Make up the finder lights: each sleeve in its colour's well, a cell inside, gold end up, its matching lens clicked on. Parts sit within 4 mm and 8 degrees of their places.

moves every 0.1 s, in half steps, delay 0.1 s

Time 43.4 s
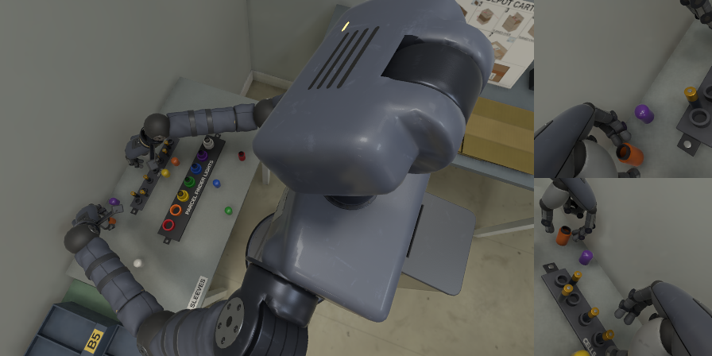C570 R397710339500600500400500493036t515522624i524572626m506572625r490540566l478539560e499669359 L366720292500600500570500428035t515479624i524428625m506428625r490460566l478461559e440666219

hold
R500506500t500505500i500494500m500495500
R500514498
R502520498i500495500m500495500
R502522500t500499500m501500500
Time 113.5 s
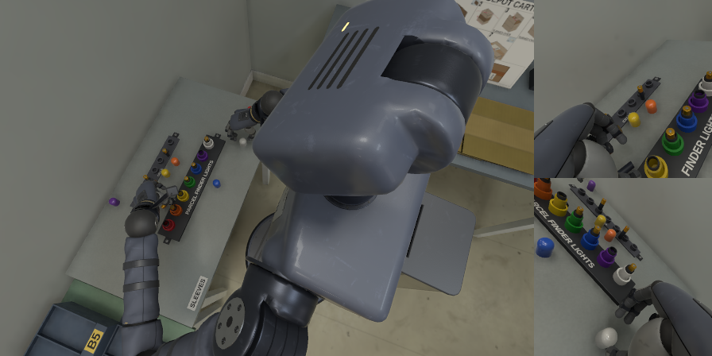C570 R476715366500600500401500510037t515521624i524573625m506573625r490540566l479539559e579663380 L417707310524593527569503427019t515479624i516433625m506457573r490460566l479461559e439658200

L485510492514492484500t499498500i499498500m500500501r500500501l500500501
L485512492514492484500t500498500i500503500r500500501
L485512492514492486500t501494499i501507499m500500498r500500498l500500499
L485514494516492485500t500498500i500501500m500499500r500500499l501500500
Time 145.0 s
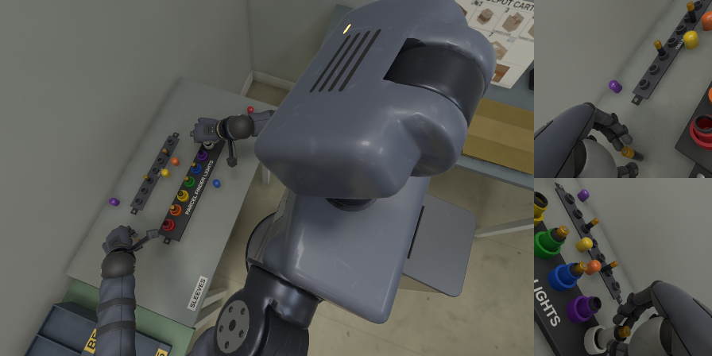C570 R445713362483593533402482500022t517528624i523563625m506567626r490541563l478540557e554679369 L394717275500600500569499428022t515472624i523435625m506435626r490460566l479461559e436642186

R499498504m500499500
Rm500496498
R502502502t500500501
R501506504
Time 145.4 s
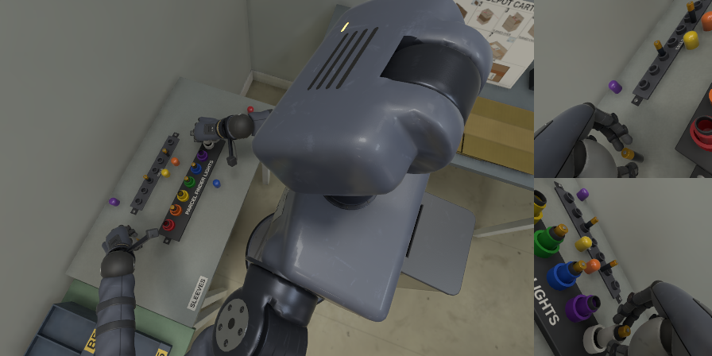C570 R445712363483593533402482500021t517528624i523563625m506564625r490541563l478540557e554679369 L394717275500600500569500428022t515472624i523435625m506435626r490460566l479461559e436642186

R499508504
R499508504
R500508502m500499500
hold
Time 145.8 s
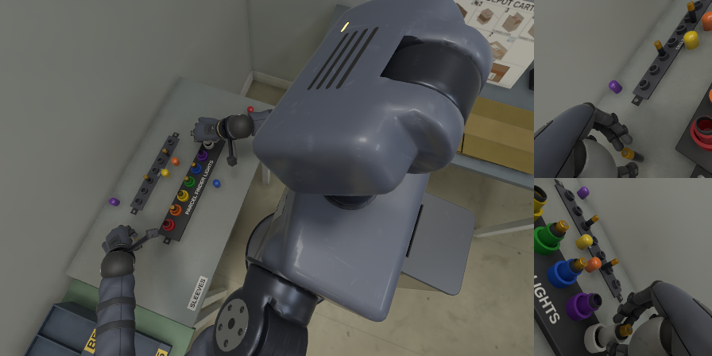C570 R444714364483593533402482500021t517528625i523564626m506564624r490541563l478540557e554679369 L394717275500600500569499428022t515472624i523435625m506435626r490460566l479461559e436642186

R500502500
hold
Rt500501499i499500499
Rt498505499i500499500m501498501r500499503l501499503
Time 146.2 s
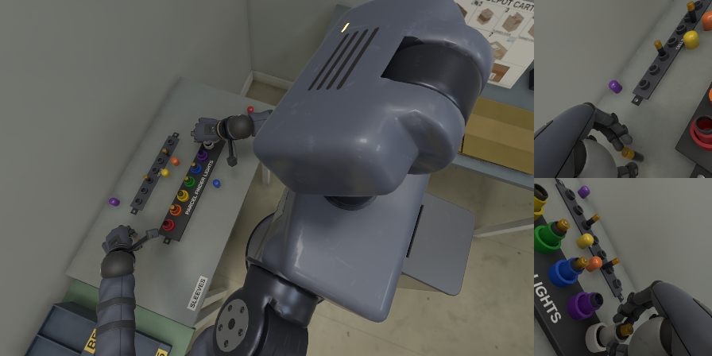C570 R444714364483593533402482500021t517528625i523564625m506563624r490541563l478540557e554679369 L394717275500600500569499428022t515472624i523435625m506435626r490460566l479461559e436642186

Rt499506498i500497499m501500500l501500502
Rt499510498i500495499m500498499r500500499l501500499
Rt501510498i500494499m500496498
Rr500500497l501500497
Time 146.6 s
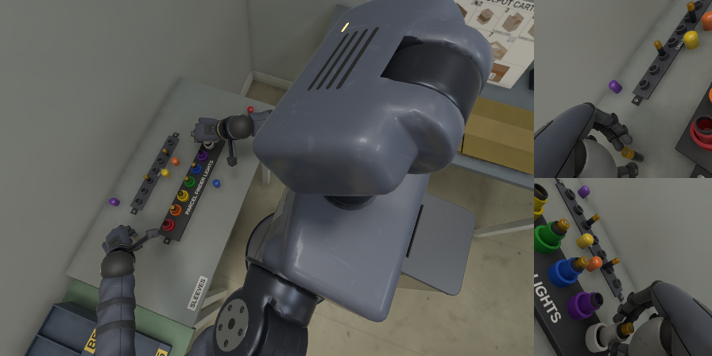C570 R444714364483593533402482500018t516530624i524563626m506564625r490541563l479539557e554679369 L394717275500600500569499428022t515472624i523435625m506435626r490460566l479461559e436642186

Ri499494498m500495498r500500497l501500498
Rl501500498
R500496500t501510497r500500497l500500498
R500492500498500498500
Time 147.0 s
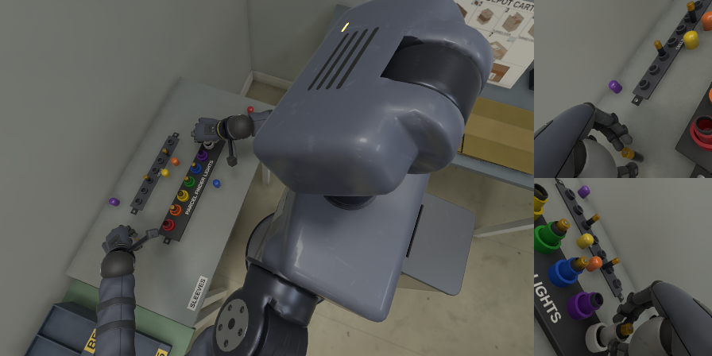C570 R444714364483593533402482500018t516530624i524563625m506563624r490540561l479539555e554679369 L394717275500600500569499428022t515472624i523435625m506435626r490460566l479461559e436642186

R500490502491500495500i499495499r500501497l500500498
R499492504482500491500
R497494505476500486500
R497496505474500486500t502510498r500501498l500501499
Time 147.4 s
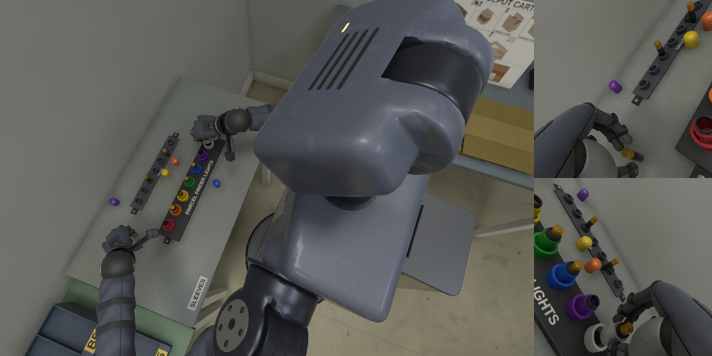C570 R444713364489597522401489501018t516530624i524563625m506563624r490541558l479539553e551677373 L394717275500600500569500428022t515472624i523435625m506435626r490460566l479461559e436642186

R498498502480500489500
R500500502489500494500
Ri499494498r499501499l500501499
R500498500498500500500
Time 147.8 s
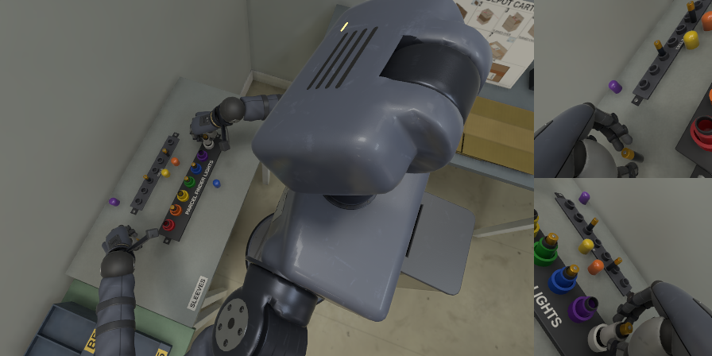C570 R444713364495599513400494502018t517530625i524563625m506563624r490542556l478541551e549676375 L394717275500600500569499428022t515472624i523435625m506435626r490460566l479461559e436642186

hold
hold
R500506500
R502512500
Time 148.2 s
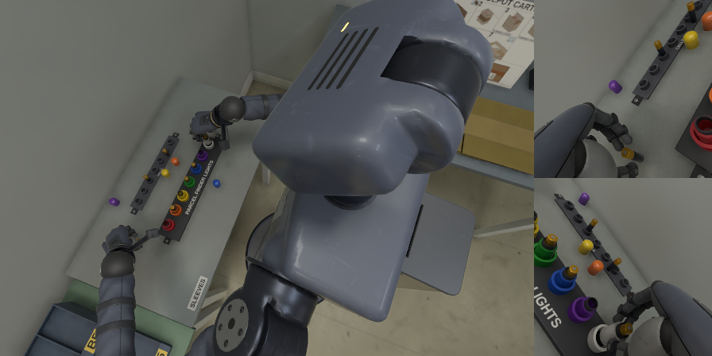C570 R444713364495599512400494502018t517530625i524563625m506563624r490543556l478541551e549676375 L394717275500600500569499428022t515472624i523435625m506435626r490460566l479461559e436642186

R502514498
R500514500
R500516502
R500516502
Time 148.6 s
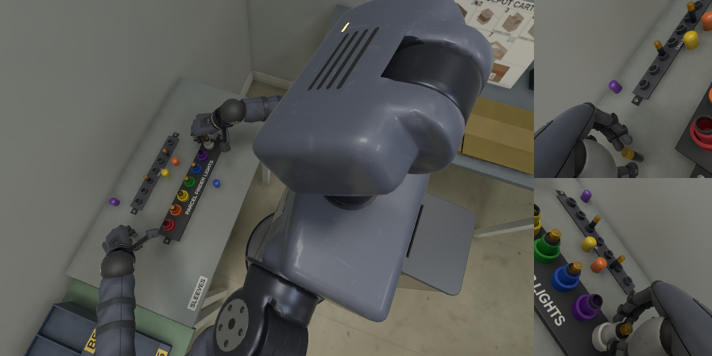C570 R444716364495599512400494502018t517530625i524563625m506563624r490543556l478541551e549676374 L394717275500600500569499428022t515472624i523435625m506435626r490460566l479461559e436642186

R500512500
R500506500
R500504500
hold
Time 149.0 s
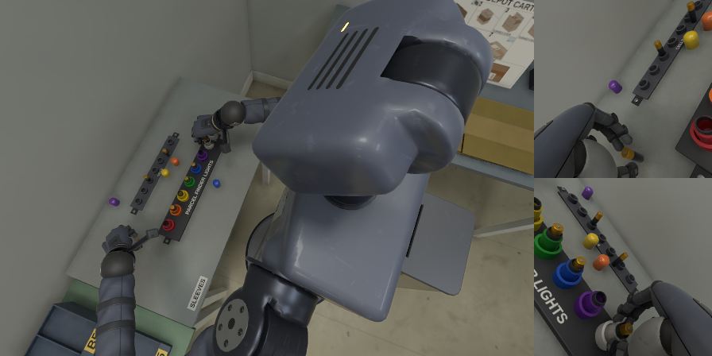C570 R444718364495599512400494502018t517530625i524563625m506563624r490543556l478541551e549676374 L394717275500600500569499428022t515472624i523435625m506435626r490460566l479461559e436642186

hold
Rt500507498i500496499m500497499 Lt500496500i500503500m500505499
Rt500502500i500499500m500499500 L500502500t500495500i500504500
Rt500499500i500501500m500501500 Lt500495500i500504500m500505500
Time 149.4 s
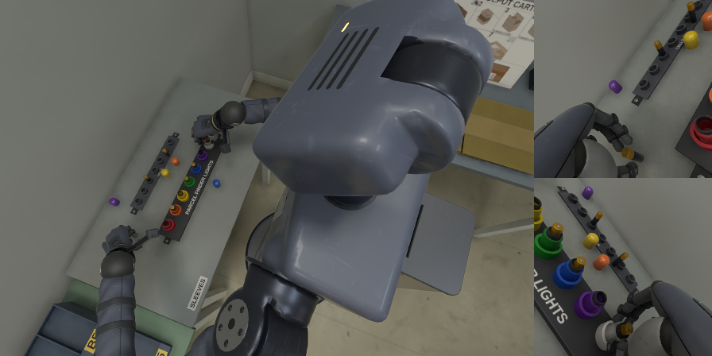C570 R444718364495599512400494502019t517529625i524563625m506563625r490543556l478541551e549676374 L394717275500600500569500428014t515468624i524438625m506439625r490460566l479461559e436642186

Rt500498500i500502500m500502500 Lt500496500i500504500m500504500
R500492500t500497500i500503500m500504500 Lt500496500i500504500m500504500
R500482500t500496500i500504500m500504500 L500498500t500496500i500504500m500505500
R500462500t499494500i500507500m500506501r500500503l500499502 L500486500t500498500i500504500m500505500
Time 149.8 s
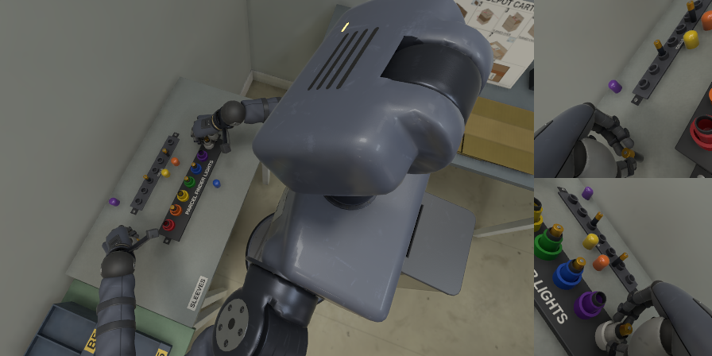C570 R444716364495599512400494502025t517526625i524566625m506567625r490543556l478541551e549676374 L394717275500600500569499428008t515465625i524441625m506443625r490460566l479461559e436642186

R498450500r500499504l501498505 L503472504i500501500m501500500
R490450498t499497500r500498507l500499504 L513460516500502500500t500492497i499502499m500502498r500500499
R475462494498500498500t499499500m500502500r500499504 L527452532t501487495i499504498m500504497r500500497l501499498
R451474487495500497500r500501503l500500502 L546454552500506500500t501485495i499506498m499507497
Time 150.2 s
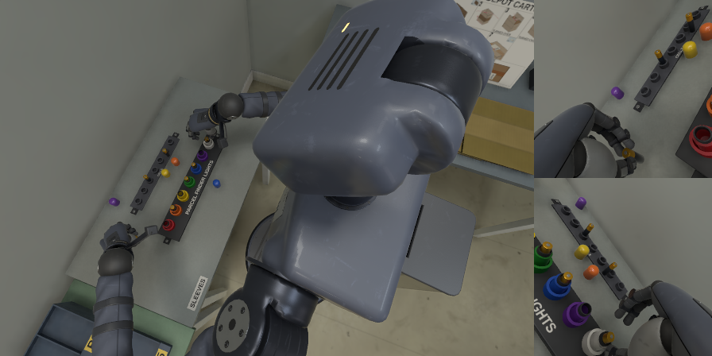C570 R440706363495599511400495502035t516522625i524572625m506571625r490541562l478540556e545675376 L398708280500600500568500427005t516462624i524442625m506443625r490460564l479461558e435641186

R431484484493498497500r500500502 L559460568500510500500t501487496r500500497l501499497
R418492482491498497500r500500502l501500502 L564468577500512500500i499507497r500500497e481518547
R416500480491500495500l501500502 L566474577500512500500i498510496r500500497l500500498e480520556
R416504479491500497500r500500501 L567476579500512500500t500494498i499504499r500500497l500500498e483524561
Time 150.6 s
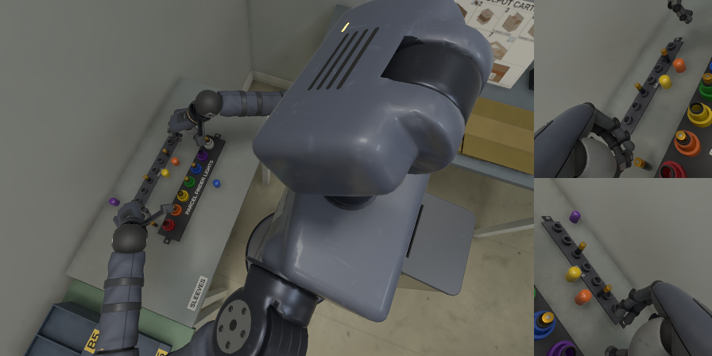C570 R425705359498600506400498502036t516522625i524572625m506572625r490541564l478540558e527676372 L410702295500600500563500422000t516455622i523446624m505448624r490460561l479460555e431645195

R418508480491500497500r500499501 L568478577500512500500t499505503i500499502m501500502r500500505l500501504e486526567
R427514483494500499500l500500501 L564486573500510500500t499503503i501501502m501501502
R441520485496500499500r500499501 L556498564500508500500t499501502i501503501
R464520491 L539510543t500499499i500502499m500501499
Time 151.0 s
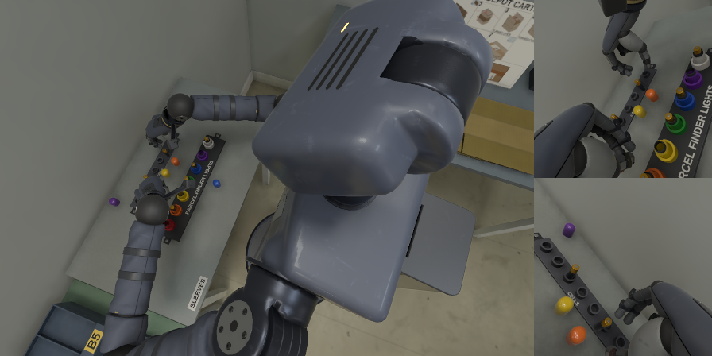C570 R410708354501600501400501502036t516522625i524572625m506572625r490540566l478539559e511673366 L423699311500600500557500418000t515458625i524446626m506448626r490460566l479461559e429651210

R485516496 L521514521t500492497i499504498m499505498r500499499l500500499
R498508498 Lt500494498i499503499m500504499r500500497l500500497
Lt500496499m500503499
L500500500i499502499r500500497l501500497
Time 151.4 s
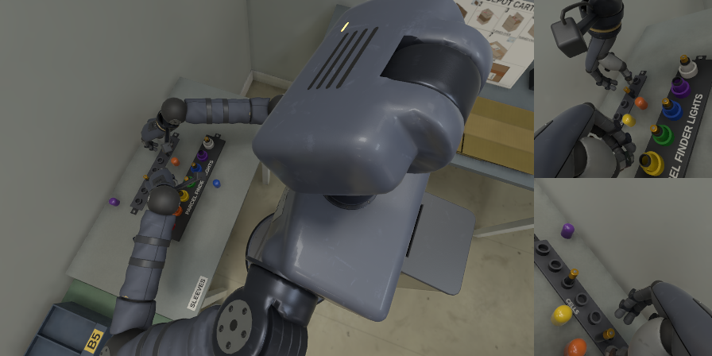C570 R408710354500600501400500502036t516522625i524572625m506572625r490540566l478539559e510673365 L426701313500600499556500417000t516457624i524448625m506450626r491460564l479461557e429653213

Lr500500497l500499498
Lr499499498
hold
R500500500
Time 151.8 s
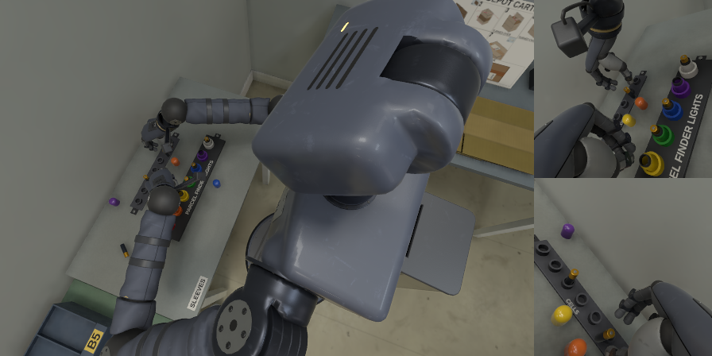C570 R408710354500600501400500502036t516522625i524572625m506572625r490540566l478539559e510673365 L426701313500600500556500417000t516457624i523447625m506450625r490459561l478460555e429653213

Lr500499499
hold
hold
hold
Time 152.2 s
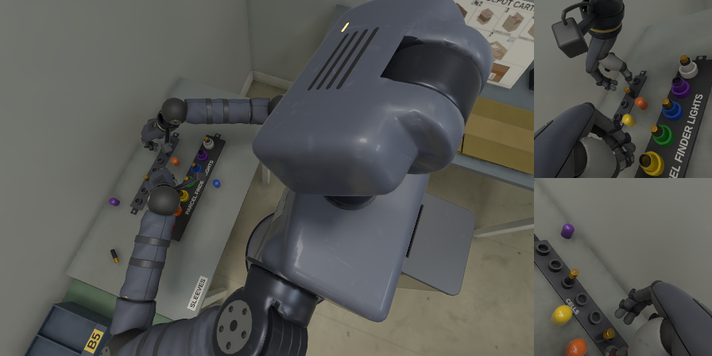C570 R408710354500600501400500502036t516522625i524572625m506572625r490540566l478539559e510673365 L426701313500600500556500417000t516457624i523447625m506450625r490459560l478460555e429653213

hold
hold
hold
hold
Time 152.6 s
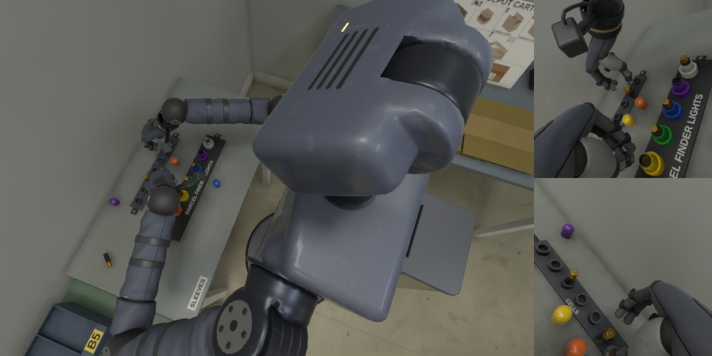C570 R408710354500600501400500502036t516522625i524572625m506572625r490540566l478539559e510673365 L426701313500600500556500417000t516457624i523447625m506450625r490459560l478460555e429653213

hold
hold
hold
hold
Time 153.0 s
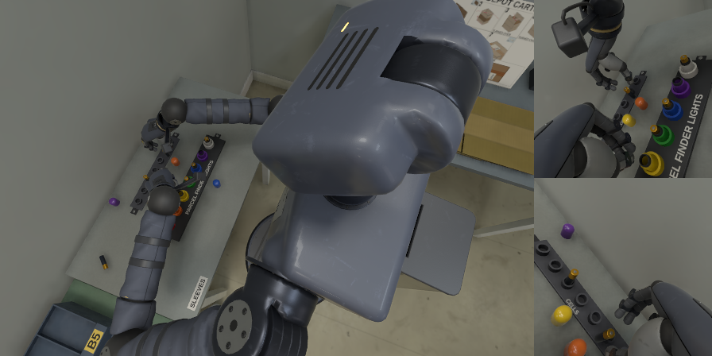C570 R408710354500600501400500502036t516522625i524572625m506572625r490540566l478539559e510673365 L426701313500600500556500417000t516457624i523447625m506450625r490459560l478460555e429653213

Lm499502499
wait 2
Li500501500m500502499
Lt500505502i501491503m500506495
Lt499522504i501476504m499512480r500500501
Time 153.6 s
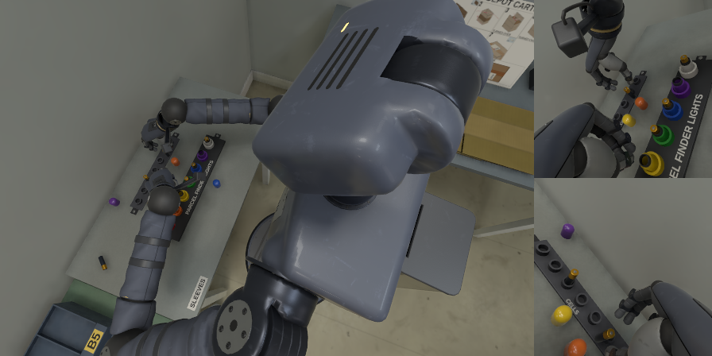C570 R408710354500600501400500502036t516522625i524572625m506572625r490540566l478539559e510673365 L426701313500600500556500417000t516457624i524447625m506450625r490459560l478460555e429653213

Lt499536503i497462502m499512462r500500502l501500502
Lt498547497i494462498m500502458r500499503l500500503
Lt500535495i494472495m502494471r500500503
Li494485496l500500502
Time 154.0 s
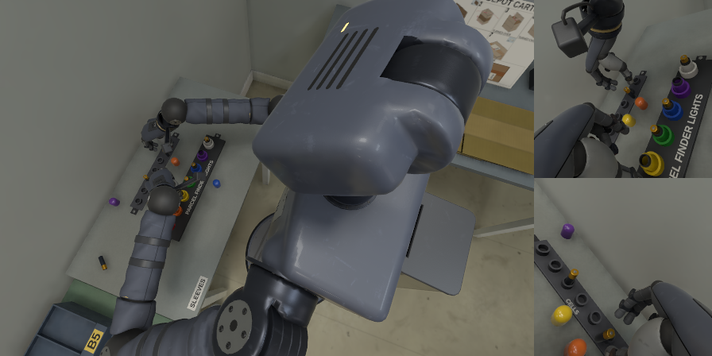C570 R408710354500600501400500502036t516522625i524572625m506572625r490540566l478539559e510673365 L426701313500600500556500417051t514499626i520405627m505460581r490458563l478460557e429653213

Li496492497
Lr500501501
L500500498t500494501i499507501r500501502l501501501
L493502491502496500500t500485501i499516501
